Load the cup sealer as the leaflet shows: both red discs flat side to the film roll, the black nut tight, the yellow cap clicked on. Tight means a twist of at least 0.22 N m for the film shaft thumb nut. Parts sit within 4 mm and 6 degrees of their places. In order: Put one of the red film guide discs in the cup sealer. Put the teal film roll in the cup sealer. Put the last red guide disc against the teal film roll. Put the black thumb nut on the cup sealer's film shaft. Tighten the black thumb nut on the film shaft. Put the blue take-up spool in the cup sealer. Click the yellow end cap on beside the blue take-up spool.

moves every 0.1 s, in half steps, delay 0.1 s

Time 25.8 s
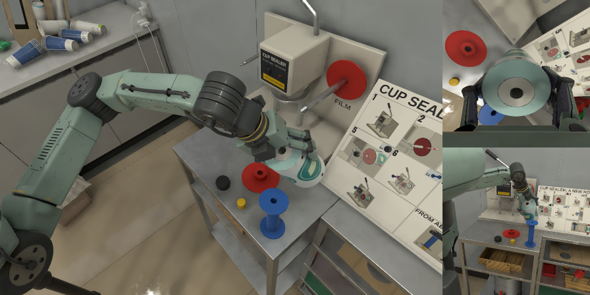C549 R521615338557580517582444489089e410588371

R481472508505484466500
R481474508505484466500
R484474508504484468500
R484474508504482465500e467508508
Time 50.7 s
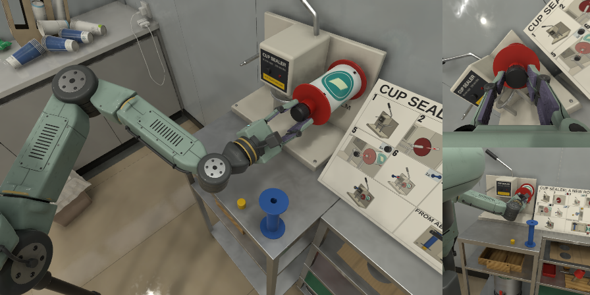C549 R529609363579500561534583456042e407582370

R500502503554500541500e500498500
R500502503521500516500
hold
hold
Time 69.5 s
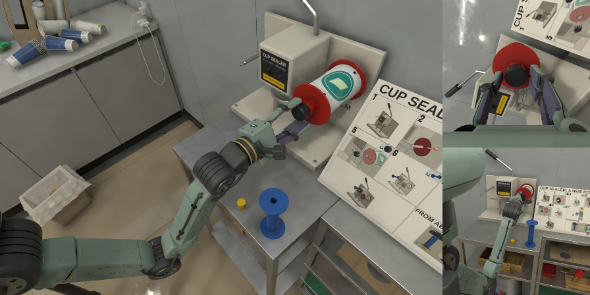C549 R529609363579500561521594472051e431684309

R500500500535500526500
R500500500566500552500
R500500500582500564500
R500502500584500565500
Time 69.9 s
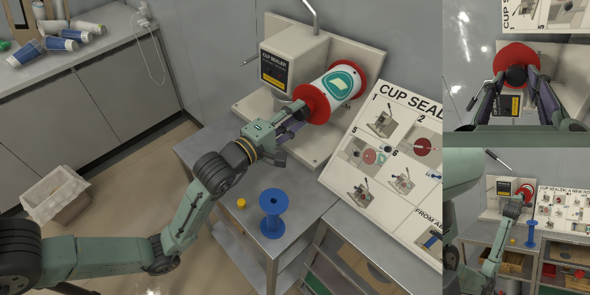C549 R529609363579500561497600504043e431683311

R500502500585500566500
R500502500585500566500e485494536
R500502500585500566500
R500502500585500566500
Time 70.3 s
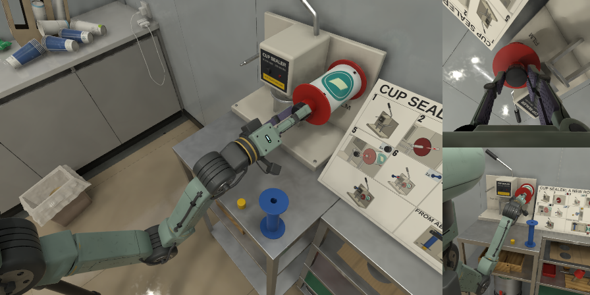C549 R529609363579500561454566560042e428683318

R500502500585500566500
R500502500584500565500
R500502500585500566500e482488541
R498502499584498565500
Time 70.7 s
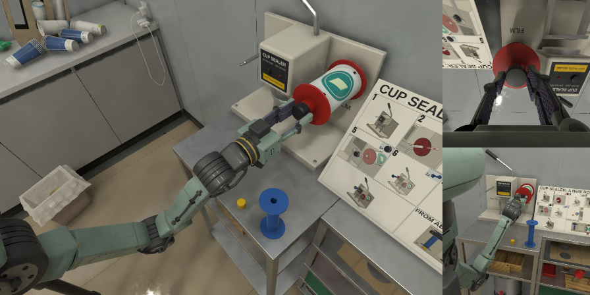C549 R529609363579500561439493579042e425681325

R497502500585498566500
R497502500585500566500e480478550
R498500499584500565500
R498500499585498566500
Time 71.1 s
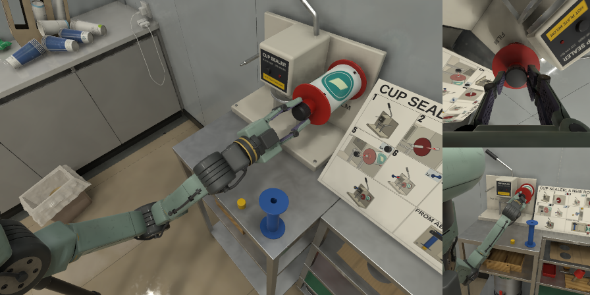C549 R529609363579500561460424551042e421677334

R498500499585498566500e476460562
R498500499585500566500
R498500499585500566500
R498500499584500565500
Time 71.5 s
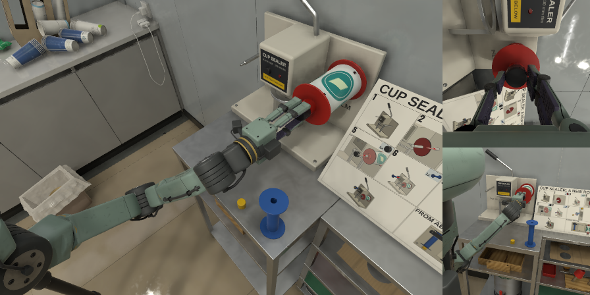C549 R529609363579500561506400492042e416669347

R498502499584500565500e471426568
R498502499584500565500
R498502499584500565500
R498502499585500566500
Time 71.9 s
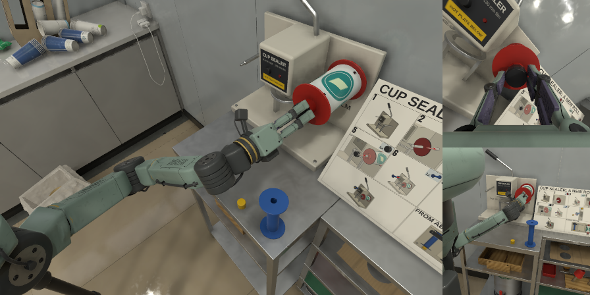C549 R529609363579500561551445434042e409649365

R498502499584500565500
R498502499587500567500
R498502499584500565500
R498502499582500564500
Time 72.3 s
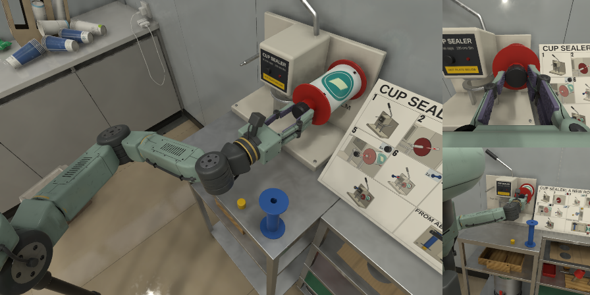C549 R529609363579499561560520422042e405625374

R497502498585500566500
R497502498583498567500
R497502498583498567500
R497502498579498561500
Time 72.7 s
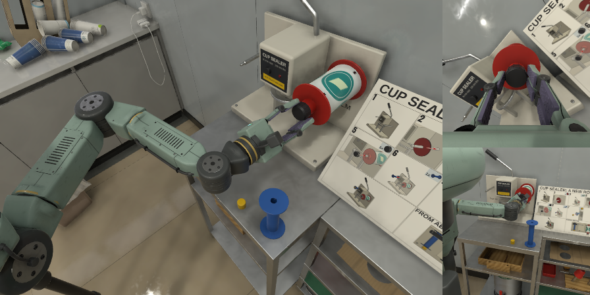C549 R529609363580500561533585458042e405596374

R496502499548498539500
hold
hold
R496502499500498500500
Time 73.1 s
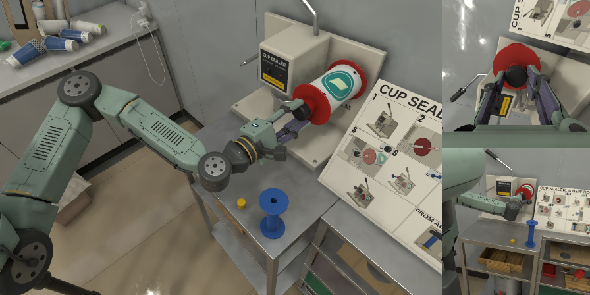C549 R529609363580500561517596478042e406587372

hold
R496502499492498494515
R497502498462498471509
R497502498430500447500
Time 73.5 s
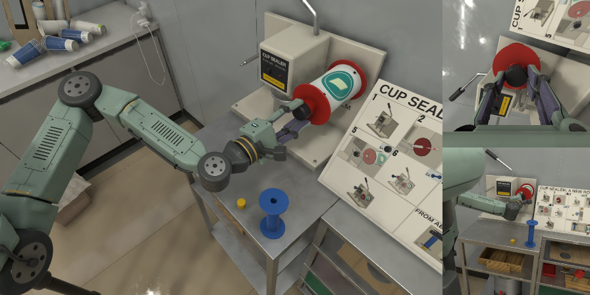C549 R529610364579500561520594474044e406587372

R502498497416500435500
R501498498413500432500
R502498497414500431500
R501498498414500431500
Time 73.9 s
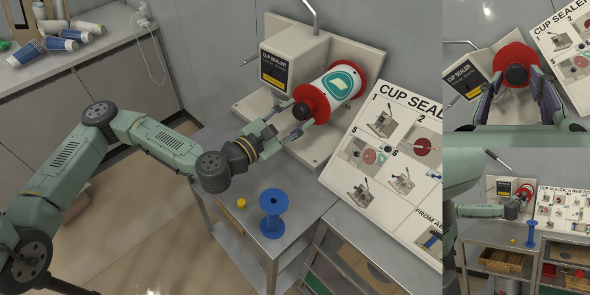C549 R529610363579501561554544429051e405611375

R501498498414500431500
R500498500413500433500
R501500498413500433500
R501500498414500431500
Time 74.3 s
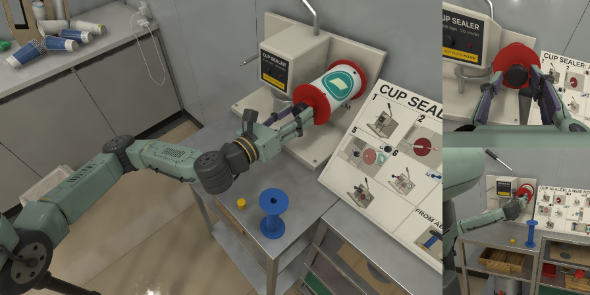C549 R529609363579501561555457429051e408645367

R501500498414498431500
R501498498416498435500
R501500498416500435500e527574433
R500500500416500432500
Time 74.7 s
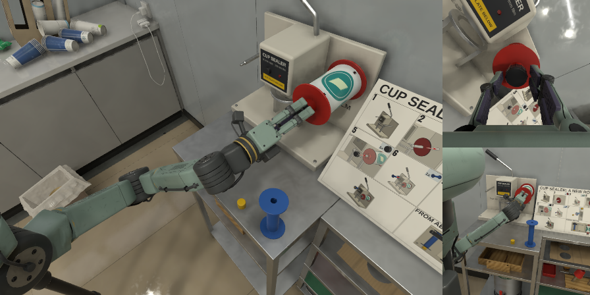C549 R529609363579501561520405475051e414664353

R500500500414500431500
R500500500413500433500
R500500500413500433500e524538441
R500500500415498434500
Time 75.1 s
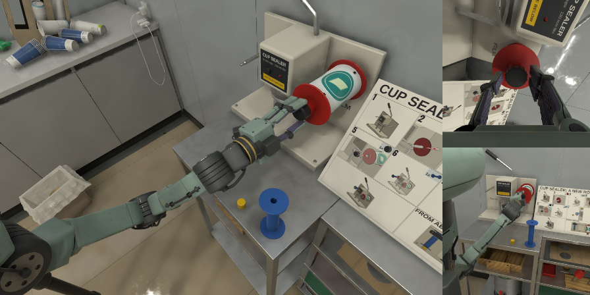C549 R529609363580501560472412538051e419675339

R500500500415498434500
R500500497413500433500
R500500497413500433500
R500500500415498434500e514514461
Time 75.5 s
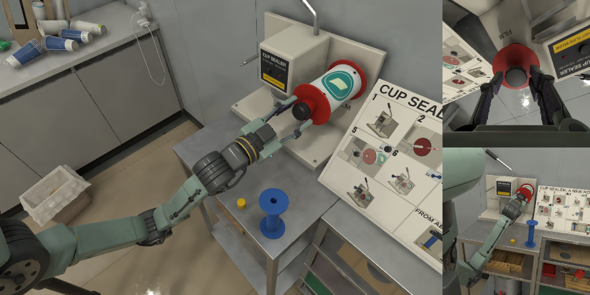C549 R529609363580500561442473577051e424680327

R500500500413498433500
R500500500415500434500
R500500500413500433500
R500500500416498435500
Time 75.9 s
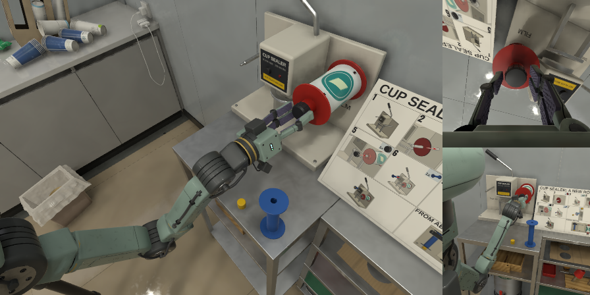C549 R529610363580500561445543572051e426682321

R500500500415498434500
R500500500413500433500e510506473
R500500500413500433500
R500500500419500437500
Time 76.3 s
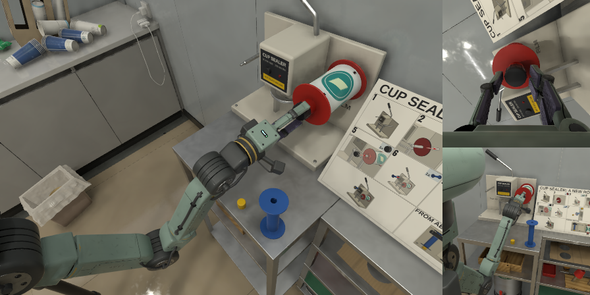C549 R529609363579500561486597518051e430683313

R501500498448500459500
R500500500481500486500
hold
hold
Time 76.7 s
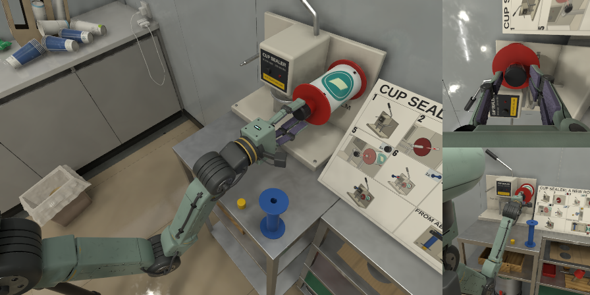C549 R529610363579500561504600495051e431683310

R500498500537500528480
R500498500574500555500
R500500500590500567500
R500500500587500567500e484496535
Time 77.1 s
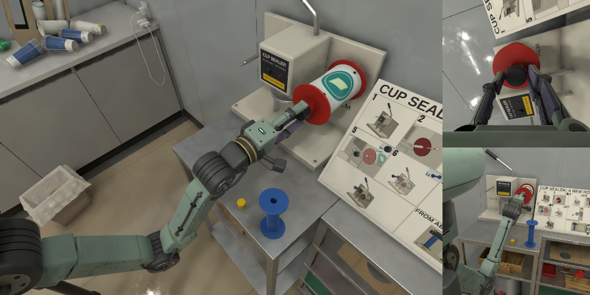C549 R529609363579500561473590535042e429683314

R500502500589500569500
R500502500589500569500
R500504500587498567500
R500504500589498569500e483490540
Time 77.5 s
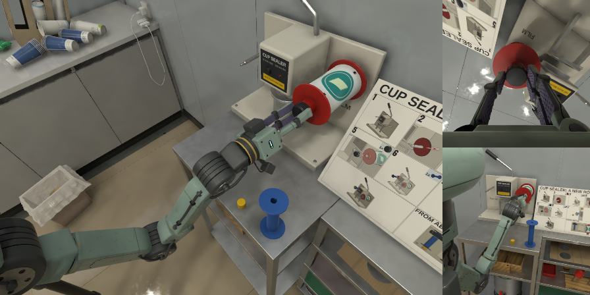C549 R529609363579499561442529576042e426682322

R500504500589498569500
R499504502586498569500
R499502502586498569500
R499502502590498570500
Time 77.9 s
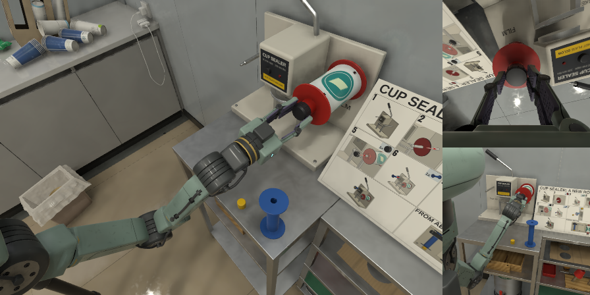C549 R529609363580500561448449568042e423679331

R497502500589498569500e478476553
R497502500589498569500
R497502500587498567500
R497502500590498567500e473456567
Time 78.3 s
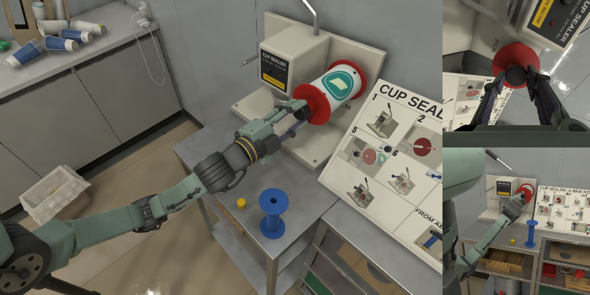C549 R529609363580500561487402517042e418672342

R497500500590498567500
R497500500590500567500
R497500500587500567500
R497500500589500569500
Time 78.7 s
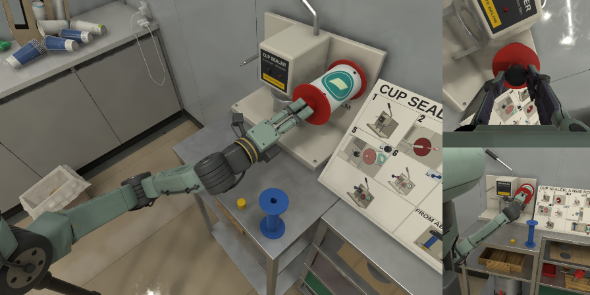C549 R529609363579500561535418455042e412659357

R497500500588500566500
R497500500584500565500e474396561
R497500500552500541500
R498500499522500517500
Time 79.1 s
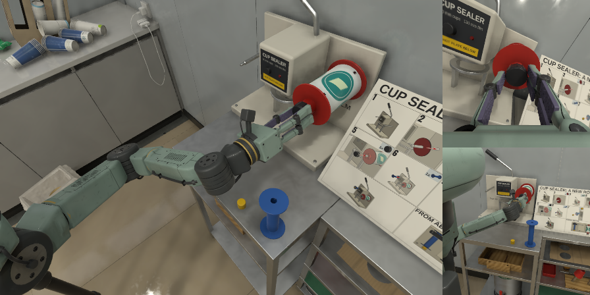C549 R529609363579500561558471424042e408642368

R498502499505500504500
hold
R498502499500500503515
R498502499500500503514
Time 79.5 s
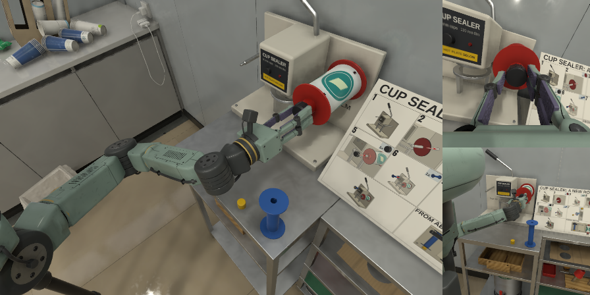C549 R529609363579500561559473424042e408641369

hold
hold
hold
hold
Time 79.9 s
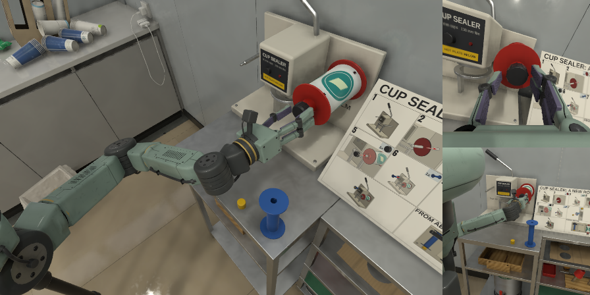C549 R529610363579500561559474424056e407641369

hold
hold
R478500483
R458500466497500500500
R455502456488494506500
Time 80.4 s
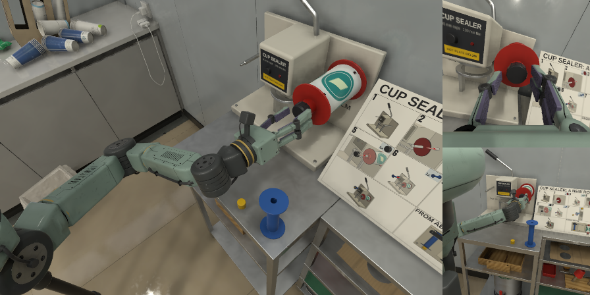C549 R524610360579501561559473424056e406642369

R470504457478490513500
R480506460471486518500
R488506466468486519500
R493506470468486519500
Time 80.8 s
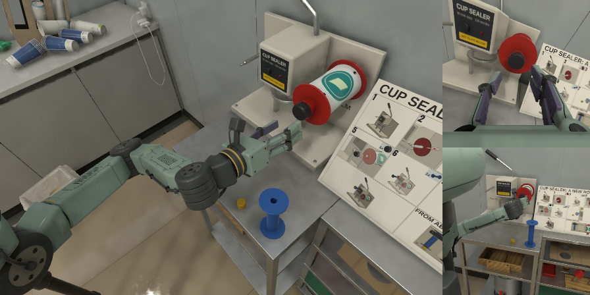C549 R519611352573521565568467435056e416639366

R494506471468486519500
R493506470468486519500
R493504470470486517500e554466481
R494504471470486517500e527412510
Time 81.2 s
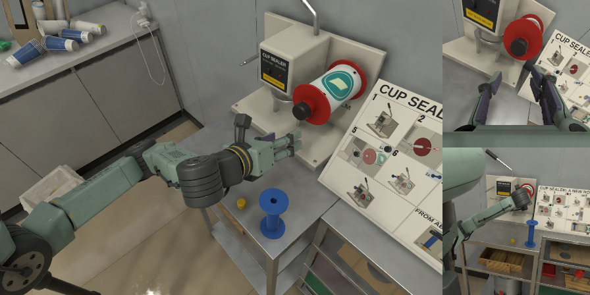C549 R518612345562545564579463450056e429634361

R494504475474488515500e504378525
R490504477472488517500e497382520
R490506473470486517500e505402506
R490506470468486519500
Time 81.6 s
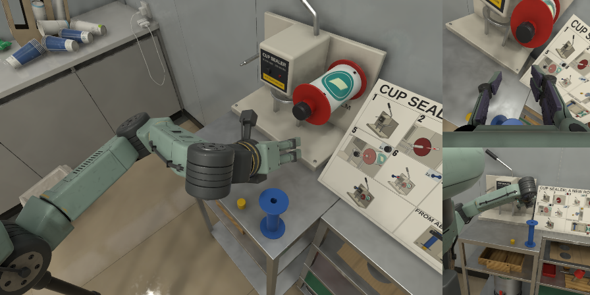C549 R516613341551562560586464463056e430616365

R491504468468488519500e513434490
R491506468467488518500e506440492
R490504470468486519500e507448490
R493506470468488519528e508458489
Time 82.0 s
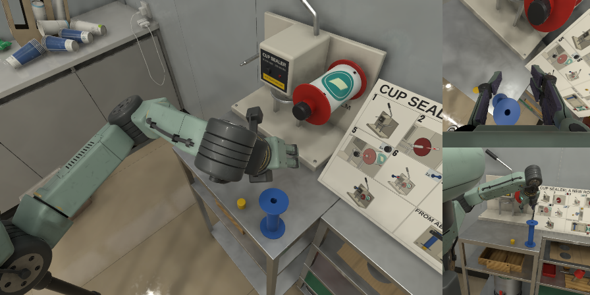C549 R514614333534582546594471482056e433599363

R493504470468488519500e503452490
R491504468468486519500e500454490
R491504468467486518500e497454490
R491506468467486518500e497460490
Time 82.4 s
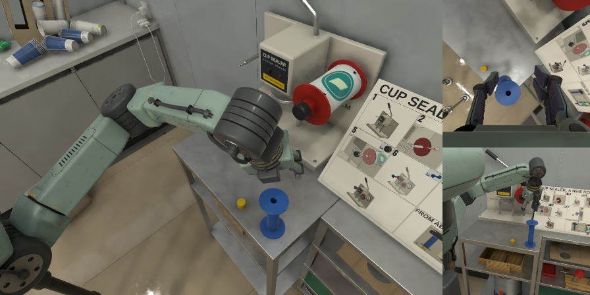C549 R512615326519594528598482497076e433589360

R491504468467486518500e497462490
R491502468470488517500e497466490
R493502472474490515500e496472492
R494502481479492512500e496482495
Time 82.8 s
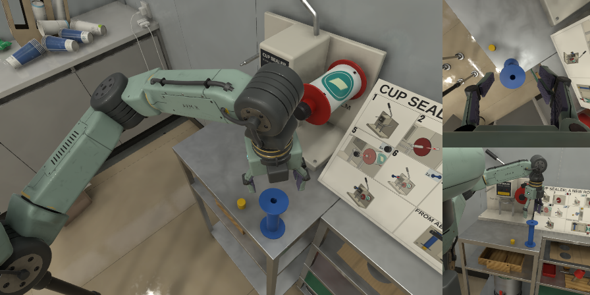C549 R511616320506599510599493508084e433583359

R498502489484494508500e497488498
R499500494491496506500e500492497
R498500496496498502500
R498500496
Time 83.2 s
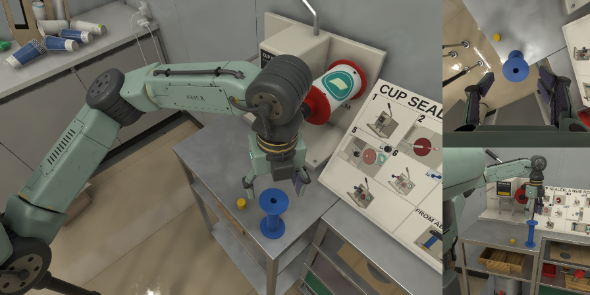C549 R510616318500600500599500513084e433580358

hold
hold
hold
R500516500
R502534501
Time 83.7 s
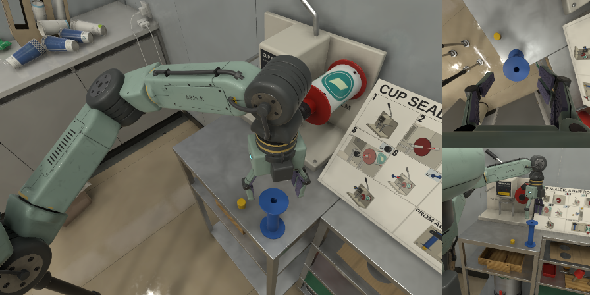C549 R510616318500600500599500513084e433580358

R502542501
R500540500
R500532500e495510506
R500524500500498500466
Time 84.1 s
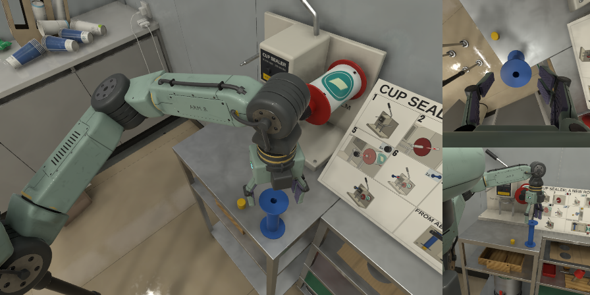C549 R510625318500600500599500513084e433585360

R500514500
R500508500500500500500
hold
hold
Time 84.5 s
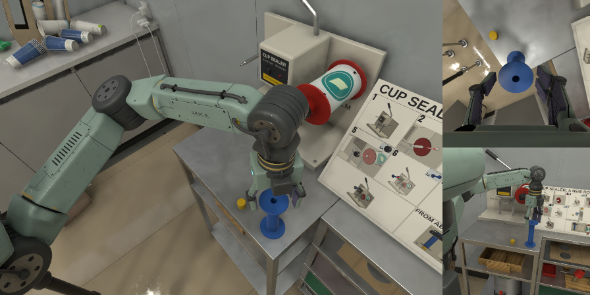C549 R510627318500600500599500513072e432585360

hold
hold
hold
hold
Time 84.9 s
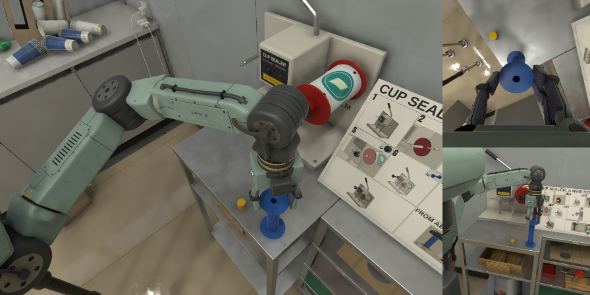C549 R510627318500600500599500513062e432585360

R500474500
R498448503501500498500
R485438516504498491500
R473442532507494480500e444468521
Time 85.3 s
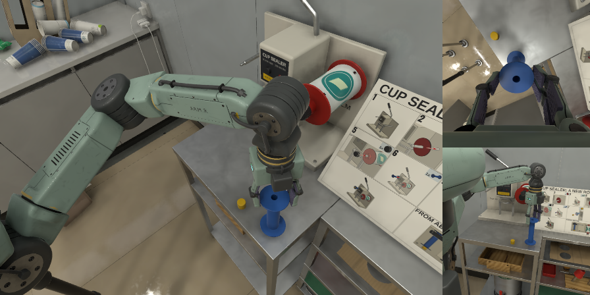C549 R510622318501600500599499513061e432583359

R465464546510492473500e418478536
R459480554513492470500e406492542
R458492556514490468500e402504541
R458494556514490468500e401512536
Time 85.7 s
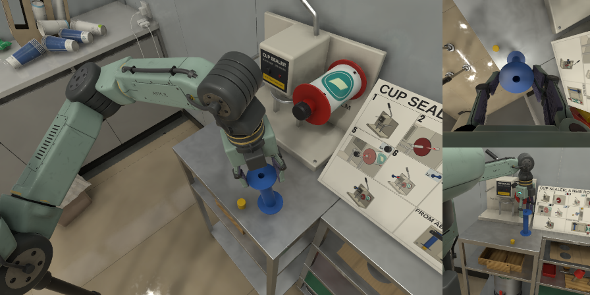C549 R502614328522597510596477518061e412579368

R457492558514490468500e396516532
R457492558514492468500e398522526
R460494557514492468500e399530522
R460494560512490467500e398538516
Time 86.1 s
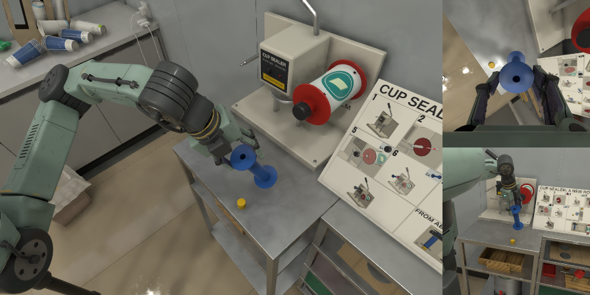C549 R493612341544587522586452520061e390584374

R463494562512490467500e400542510
R465494564514490468500e401546506
R467496565514490468500e407558501
R468496563514490468500e411564496
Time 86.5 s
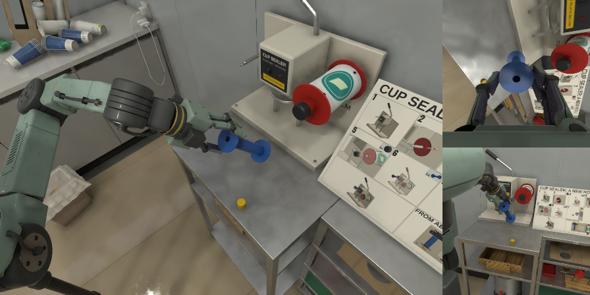C549 R485611354561571533569431520061e369594375

R470496567515490466500e411568489
R471496568515490466500
R473498570512492467500
R475498571512492467500
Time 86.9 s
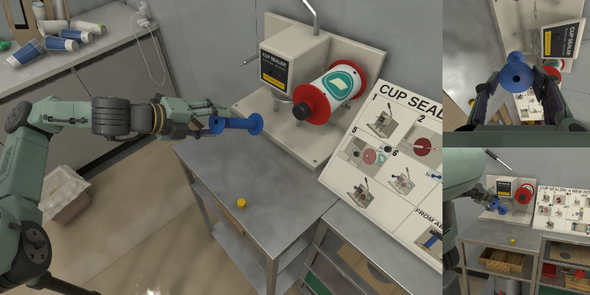C549 R479610367573553543552416517061e356606373

R475498571515490466500
R473498572515488466500
R476498572515490466500
R476500572514490468500e472602454
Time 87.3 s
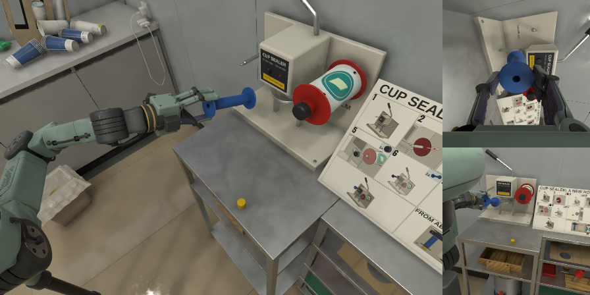C549 R473610384580526554525404509061e342632363

R479500564513492470500e484592455
R482498554510492473500e493580460
R487498540507494480500
R490500527505496486500
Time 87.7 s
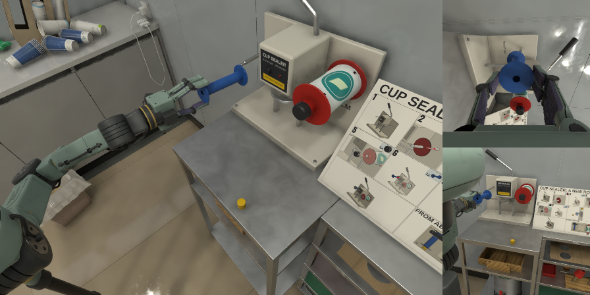C549 R470609396580506559506400502061e339646357

R495500514
hold
hold
hold
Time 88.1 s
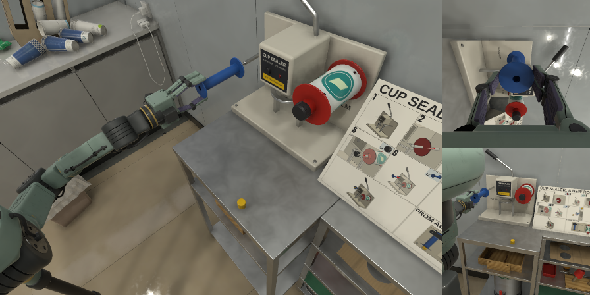C549 R468609399579500561500400500061e340651354

R511500508501500498500
R524500518
R530500523501498498500
R532498524
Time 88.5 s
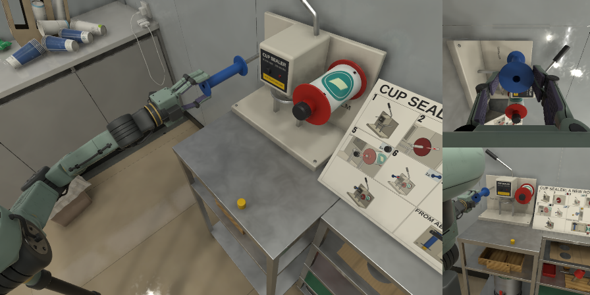C549 R473609403579499561500400500061e344651356

R543500532
R558500543
R569500551
R571498555
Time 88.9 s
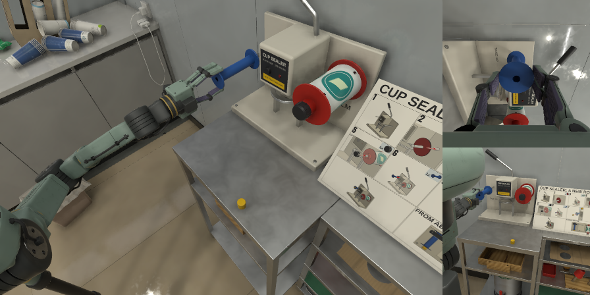C549 R482609410579499561499400500061e351650361

R569500554
R564500548
R551500538
R538498529
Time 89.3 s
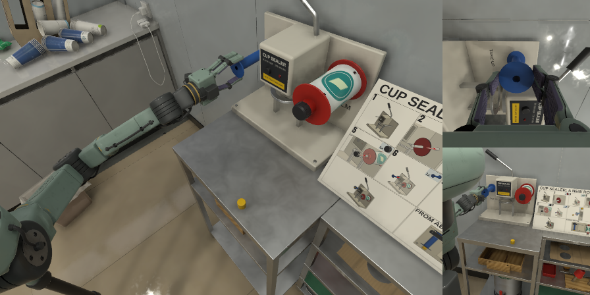C549 R498609422579499562499400500061e368646368

R526498519
R518500513
R510500507
hold
